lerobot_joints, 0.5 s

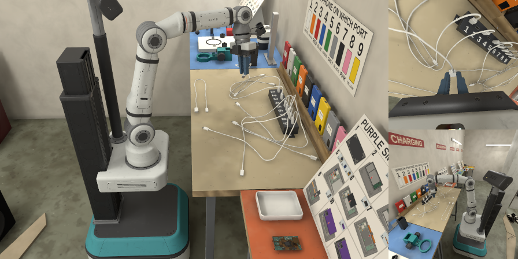R joints -21 7 84 -15 89 -14, 510 112 134, 9 -24 -97, 57 -79 25, 15. Torso joints 208. Base. Camera 281 -1175 772, 1 81 -59, 100 -2 -1
{"j1.pos": -21.0, "j2.pos": 7.3, "j3.pos": 83.9, "j4.pos": -14.7, "j5.pos": 88.7, "j6.pos": -14.0, "grip.pos": 13, "t1.pos": 207.9, "forward.pos": 0.0, "left.pos": 0.0, "turn_left.pos": 0.0}

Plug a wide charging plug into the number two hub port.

{"j1.pos": -13.9, "j2.pos": 1.3, "j3.pos": 94.8, "j4.pos": -11.3, "j5.pos": 56.6, "j6.pos": 3.7, "grip.pos": 0, "t1.pos": 207.8, "forward.pos": 0.1, "left.pos": 0.0, "turn_left.pos": 0.0}
